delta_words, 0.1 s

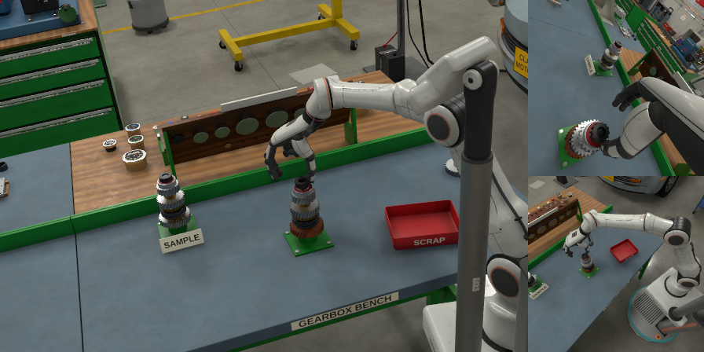R -41 1037 1655, 5 100 -2, -87 5 49, 85, tips 20 16 177, 34 122 178, 9 122 178, -14 57 94, -31 56 84. Base. Camera 1249, -6 53 85, 99 12 0

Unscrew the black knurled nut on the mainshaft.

R right 21 up 3 near 5 tipaway 1 cw 6 tipleft 3 close 13t502507500i500490500m500490500r500500500l500500500 B500500500
